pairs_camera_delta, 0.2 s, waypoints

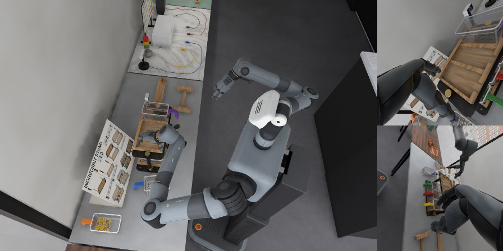R 175 -179 1419, -27 33 91, -70 58 -41, 44, tips 16 16 124, 26 77 125, 6 77 124, -13 41 66. L -195 98 1307, -11 62 78, 86 46 -24, 96, tips 17 13 122, 29 -105 124, 6 -107 124, -18 -106 121. Base. Camera 1462, 5 -54 -84

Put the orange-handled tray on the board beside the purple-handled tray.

R: position x=+0 y=+0 z=+0 grip=-1 thumb thumb_x=+0 thumb_y=+0 thumb_z=+0 ring ring_x=+0 ring_y=+0 ring_z=+0 | L: position x=-19 y=+26 z=-7 rotation rx=+2.0 ry=-4.2 rz=-7.9 thumb thumb_x=+0 thumb_y=+0 thumb_z=+0 index index_x=+0 index_y=+0 index_z=+0 middle middle_x=+0 middle_y=+0 middle_z=+0 ring ring_x=+0 ring_y=+0 ring_z=+0 | base forward=+0 left=+0 turn_left=+0.0
